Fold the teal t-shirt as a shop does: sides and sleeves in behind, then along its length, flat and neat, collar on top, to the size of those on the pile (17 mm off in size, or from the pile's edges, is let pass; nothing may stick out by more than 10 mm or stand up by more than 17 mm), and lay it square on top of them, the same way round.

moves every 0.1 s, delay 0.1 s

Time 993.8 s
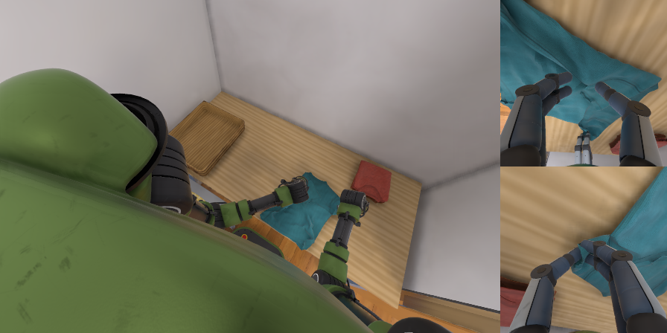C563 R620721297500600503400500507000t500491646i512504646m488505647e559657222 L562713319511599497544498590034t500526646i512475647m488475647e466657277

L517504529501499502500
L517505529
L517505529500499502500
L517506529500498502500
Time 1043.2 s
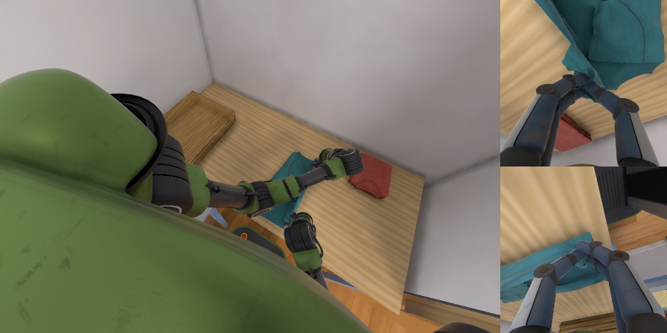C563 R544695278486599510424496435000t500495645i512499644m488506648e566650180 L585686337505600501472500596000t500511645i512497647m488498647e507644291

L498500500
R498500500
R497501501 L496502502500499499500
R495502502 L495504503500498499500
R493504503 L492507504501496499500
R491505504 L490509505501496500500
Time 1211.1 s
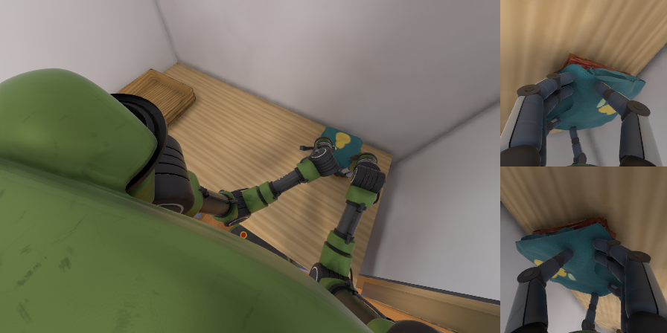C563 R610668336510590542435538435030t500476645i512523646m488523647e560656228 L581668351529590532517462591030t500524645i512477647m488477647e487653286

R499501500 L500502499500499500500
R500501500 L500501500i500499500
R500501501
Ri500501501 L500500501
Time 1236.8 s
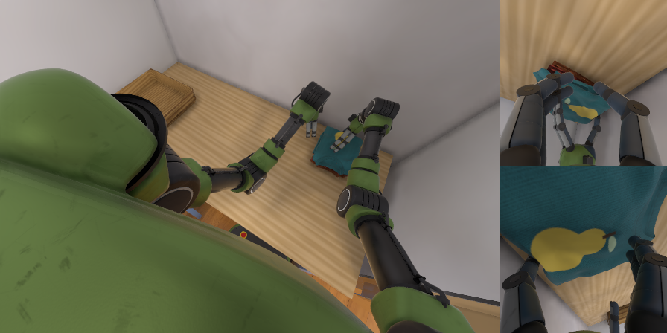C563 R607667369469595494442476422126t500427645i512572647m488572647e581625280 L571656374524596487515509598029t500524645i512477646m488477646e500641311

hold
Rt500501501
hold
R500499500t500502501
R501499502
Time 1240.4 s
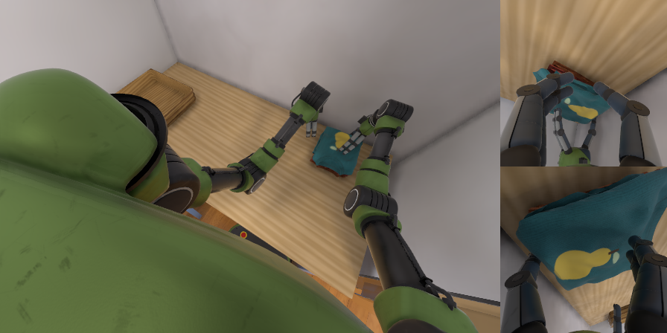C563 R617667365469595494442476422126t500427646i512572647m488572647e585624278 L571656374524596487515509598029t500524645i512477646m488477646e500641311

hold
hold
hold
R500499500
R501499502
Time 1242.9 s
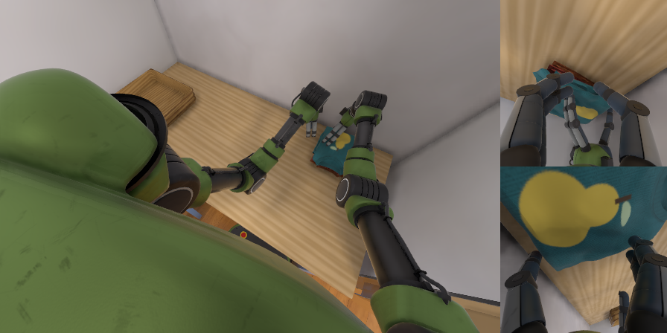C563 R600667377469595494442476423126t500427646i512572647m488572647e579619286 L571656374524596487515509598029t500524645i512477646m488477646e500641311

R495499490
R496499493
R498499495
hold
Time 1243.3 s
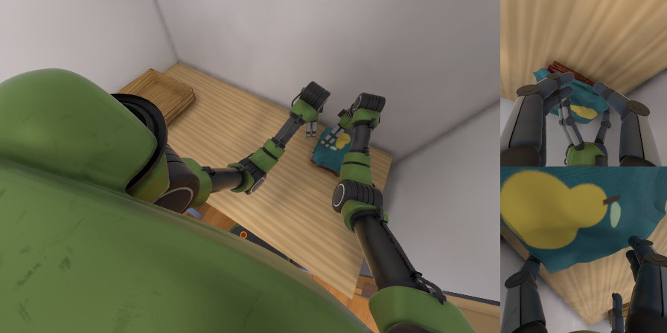C563 R598667375469595494442476422126t500427646i512572647m488572647e577622283 L571656375524596487515509598029t500524645i512477646m488477646e500641311

hold
R500499500
R501499502
R503499507
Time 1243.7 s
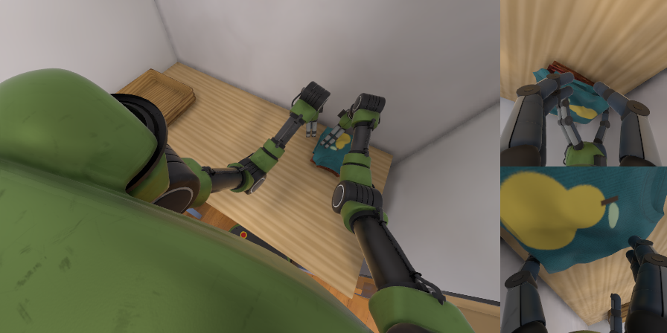C563 R598667375469595494442476422126t500427646i512572647m488572647e577623283 L571656374524596487515509598029t500524645i512477646m488477646e500641311

R505498510
R506494509
R505490505
R504486501
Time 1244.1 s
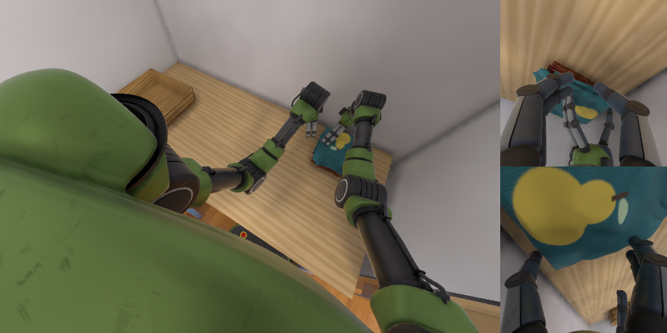C563 R600666378469595493442476423126t500427646i512572647m488572647e578619286 L571656374524596487515509598029t500524645i512477646m488477646e500641311

R502484499
R502483498
R502483498
R501486498
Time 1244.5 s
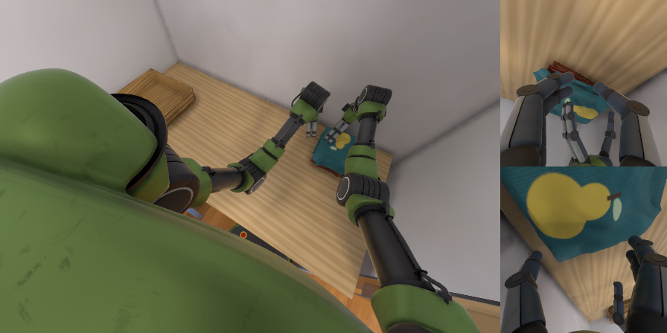C563 R601661378469595494442476422126t500427646i512572647m488572647e579617287 L571656374524596487515509598029t500524645i512477646m488477646e500641311

R501490498 L500499499
hold
hold
hold
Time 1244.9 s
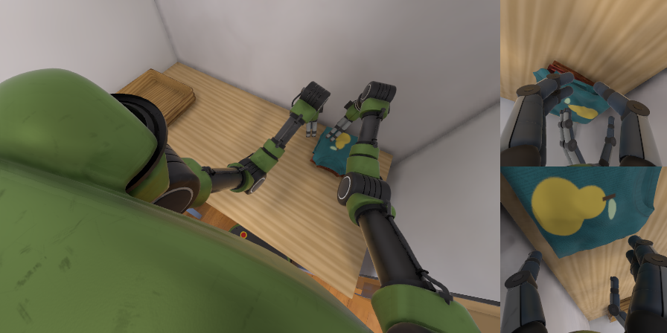C563 R601658378469595494442476422126t500427646i512572647m488572647e579617287 L571656374524596487515509598029t500524645i512477646m488477646e500641311

hold
Rt500508500i500492500m500492500
R500499498t500511500i500488500m500488500
R502498497t500510500i500488500m500489500
R504498496500500499500t500510499i500489499m500489499 L500500500
R506497494501501499500t500510500i500489500m500489500 L501500501
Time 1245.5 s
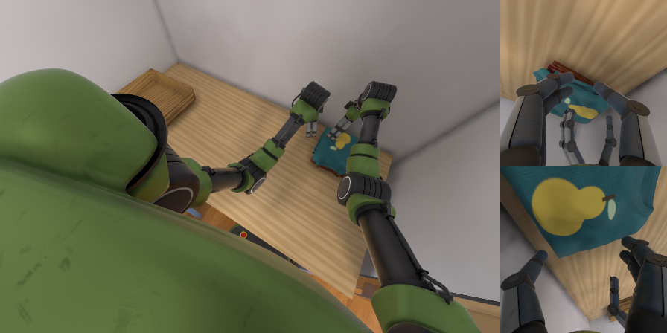C563 R602658377469595494442476422107t500437646i512561647m488561647e580617287 L571656374524596487515509598029t500524645i512477646m488477646e500641311

R508497493502501499500t500510499i500488500m500488500 L501500502
R511497491502501499500t500511500i500487500m500488500 L501500502
R513497489502502499500t500511500i500488500m500488500 L502500502
R515497488503502498500t500512500i500488500m500488500 L502501503500500499500
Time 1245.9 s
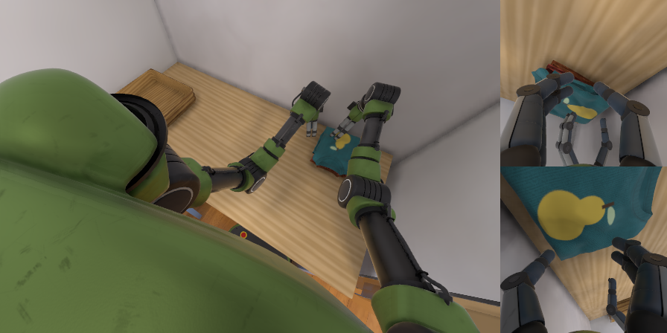C563 R604657375470595495441478423081t500449646i512547647m488548647e580619285 L571656375524596487515509598029t500524645i512477646m488477646e500641312

R515496487503502498500t500512500i500488500m500488500 L503501503
R516496487503502498500t500512500i500488500m500488500 L502501503
R516495487503502498500t500512500i500488500m500488500 L503501503
R516496487503502498500t500512500i500494500m500489500 L502501503
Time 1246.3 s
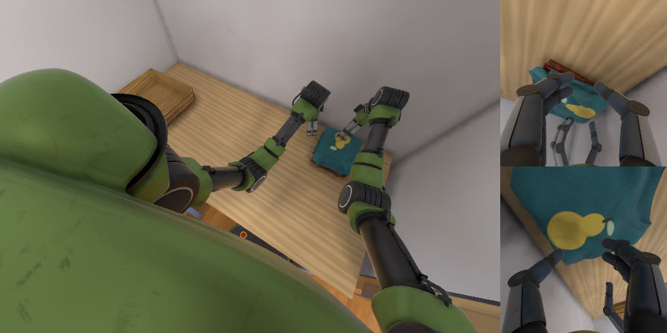C563 R610656372472596500438482423053t500463646i512533647m488534647e582622281 L572656377525596487515509598029t500524645i512477646m488477646e500640312

R516496487503502498500t500506500i500495500m500495500 L502501503
R517496487502502498500t500505500i500496500m500496500 L502500503
R516496487502502498500t500504498i500495499m500497499 L503500503
R516496488503502498500t500502500i500498500m500499500 L503501503
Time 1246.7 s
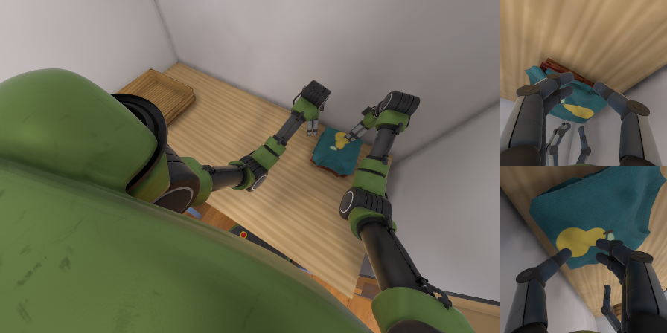C563 R616655367475597504436486425034t500474646i512525647m488524647e583626277 L573657378525596487515509598029t500524645i512477646m488477646e501639313

R516496488503502499500 L503501504
R517496488503502499500 L502501504
R516496488503502498500 L502501504
R516498488503503498500 L503502503
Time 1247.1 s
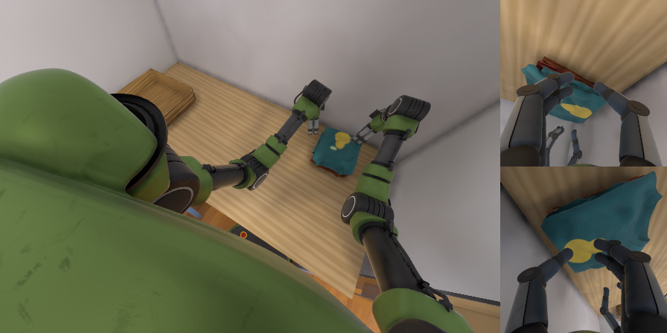C563 R622654364476597507434490426031t500476646i512523647m488523647e585628274 L574657380525596487515509598029t500524645i512477646m488477646e502639314

R515501489 L504503504
R516504490501502500500 L505504505
R516506492501502501500 L505505506
R516508493500502501500 L506505507
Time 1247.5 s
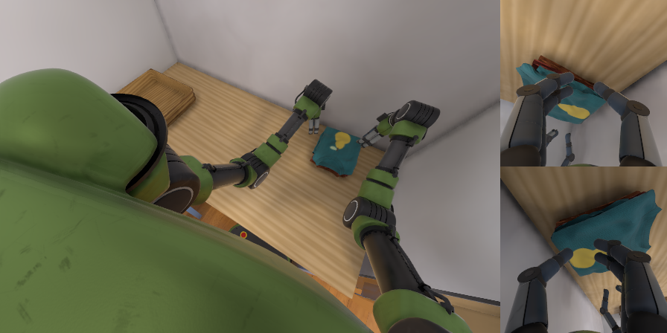C563 R628654360478597511432493427031t500476646i512523647m488523647e587630271 L576659381525596487515509598029t500524645i512477646m488477646e503638315

R516510494500502501500 L506506507
R516510494500502501500 L507507507
R515511494500502501500 L506507507
R515511494500503501500 L506506507
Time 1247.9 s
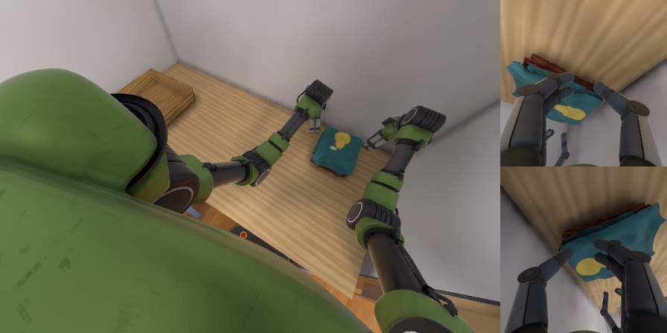C563 R633658358477597511430492429031t500476646i512523647m488523647e589630270 L578661384525596487515509598029t500524645i512477646m488477646e504636317

R514510494 L506506507
R512509495 L505506505
R510507496501501500500 L504505504
R508505497 L503503503
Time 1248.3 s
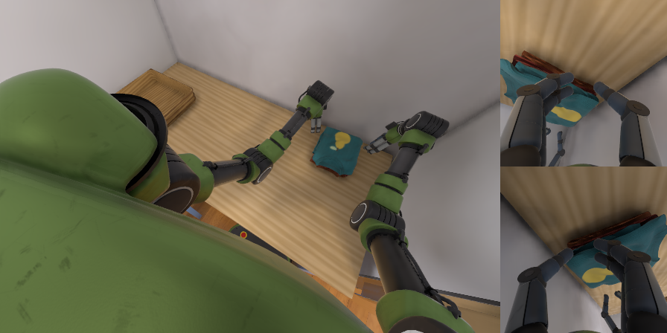C563 R638662356476596512428491431031t500476646i512523647m488523647e591629269 L580664386525596487515509598029t500524645i512477646m488477646e505634318

R505503497500501501500 L502502503
R503502498
R501501499500501500500 L500500501
R500500499
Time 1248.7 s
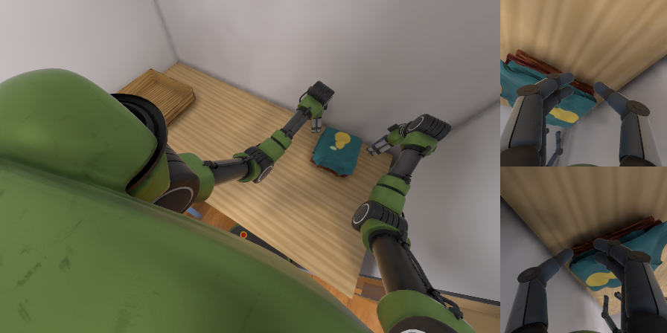C563 R641664355475596512428490432031t500476646i512523647m488523647e593629268 L582665388525596487515509598029t500524645i512477646m488477646e506633319

hold
hold
R499500499
R499502499 L500501499
R499505499 L500504499
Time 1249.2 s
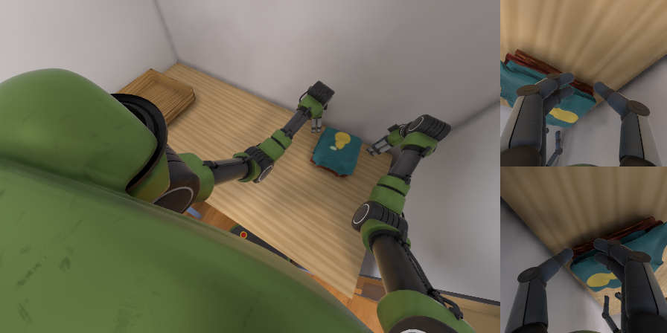C563 R641664355476596513427491432031t500476646i512523647m488523647e592629268 L582665388525596487515509598029t500524645i512477646m488477646e506633319

R499508499 L500507499
R499510499 L499510499
R498512499 L499511499
R498512500 L500511499
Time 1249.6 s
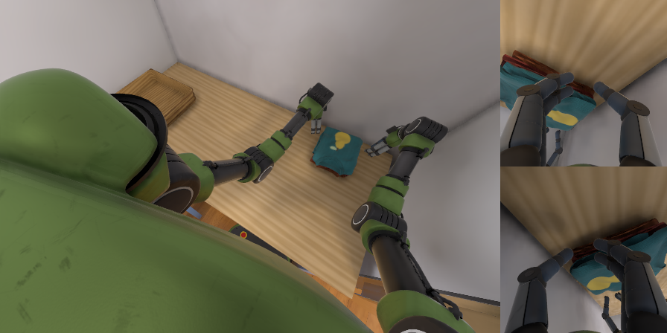C563 R641667355476596512427490432031t500476646i512523647m488523647e592630268 L582667388525596487515509598029t500524645i512477646m488477646e506634318

R498512500 L500511498
R498511500 L501510498
R496509501 L503508497
R494505502 L506504496
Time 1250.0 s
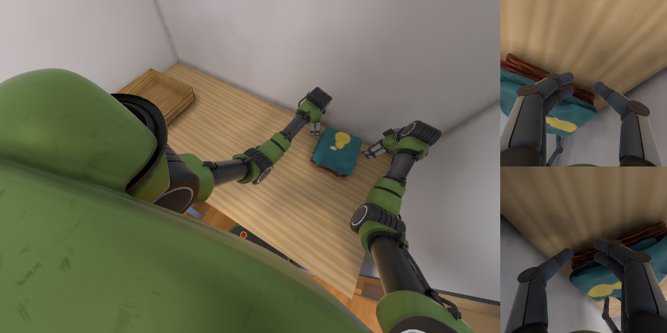C563 R641671355476596512427490432031t500476646i512523647m488523647e592631267 L582672387525596487515509598029t500524645i512477646m488477646e505635318

R491502503 L509501494
R490500504 L510500494
R491499504 L509499494
R493499503 L507499495
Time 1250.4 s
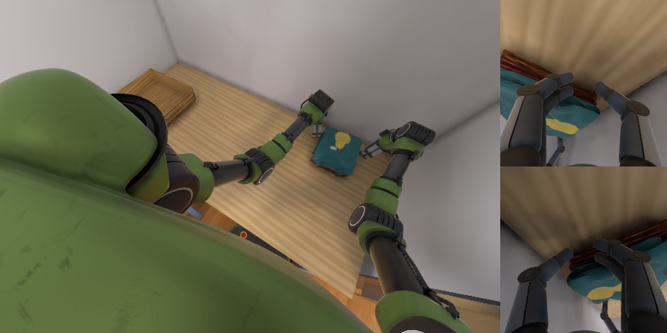C563 R638673357476596512427491432031t500476646i512523647m488523647e590631267 L585673386525596487515509598029t500524645i512477646m488477646e507634317

hold
R497499500 L502499498
L500499499
L499499500
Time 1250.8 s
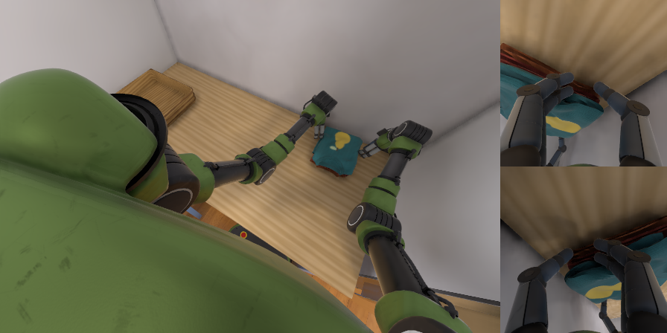C563 R637673358476596512427491432030t500476646i512523647m488523646e590631268 L587673385525596487515509598029t500524645i512477646m488477646e508633317

R500499499 L497499500
R503499497 L493499502
R506499494 L489499503
R507499492 L486499503
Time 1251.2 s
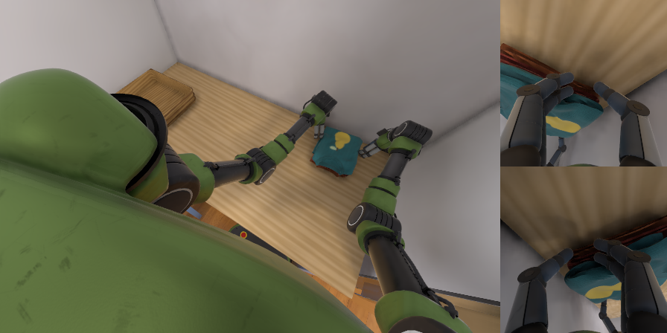C563 R637673357476596512427490432030t500476646i512523647m488523647e590631268 L587673385525596487515509598029t500524645i512477646m488477646e507634317

R506499490 L486499501
R501499487 L486499495
R496499485 L488500489
R492499484 L489500484499500501500
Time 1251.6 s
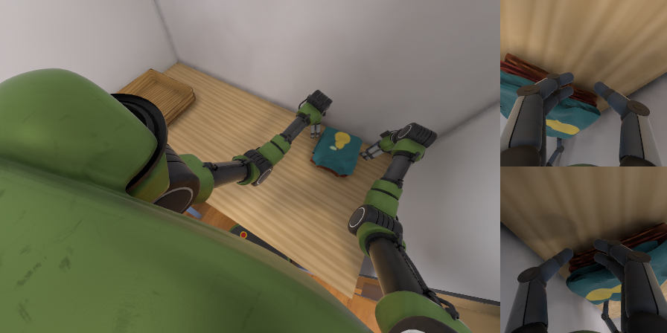C563 R639673354476596513427491432030t500476646i512523647m488523647e590632266 L582673386525596487515509598029t500524645i512477646m488477646e504636316

R491499484 L491499483
R491499484 L491499483
R490499484 L491499484500500500500
R489499488 L495500484
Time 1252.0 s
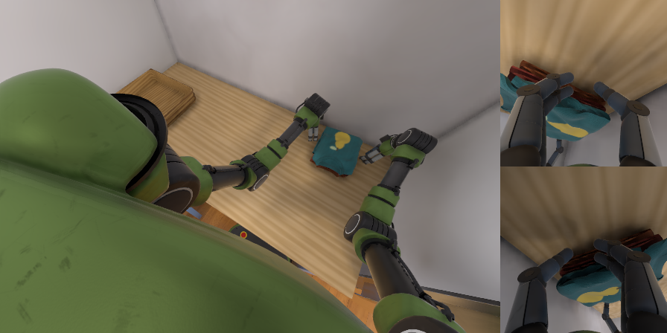C563 R637673349476596513427491432030t500476646i512523647m488523647e588637262 L579673380524596487515510598029t500524645i512477646m488477646e502639313

R488499492 L499499485
R487499498 L505499487
R487500501 L508499490
R490500503 L508499493
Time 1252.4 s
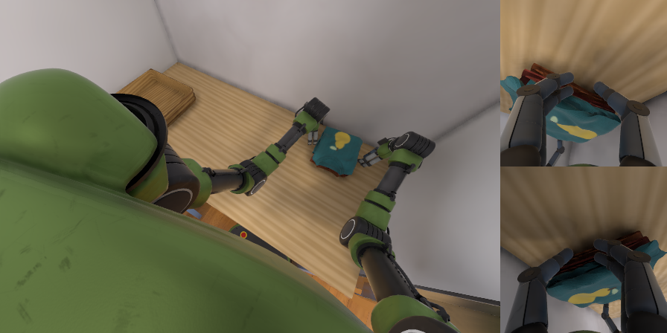C563 R633672346476596513427491432030t500476646i512523647m488523647e585640259 L578673375524596487515510598029t500524645i512477646m488477646e500642310

hold
R497499501 L502499498
hold
R498499499 L499500500
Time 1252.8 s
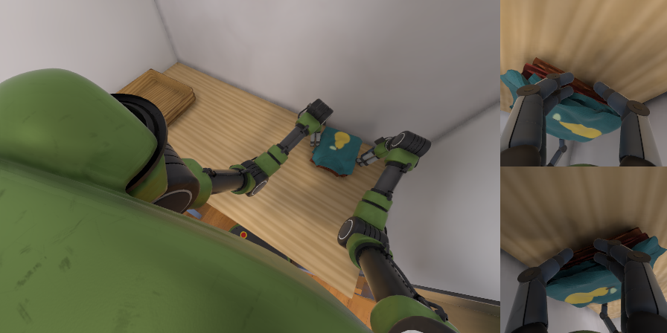C563 R631673347476596512427491432030t500476646i512523647m488523646e584640259 L580673374524596487515510598029t500524645i512477646m488477646e501641309

R500499498 L497500501
R504499496 L493500502m500499501
R507499495 L489499503
R508499492 L486499503
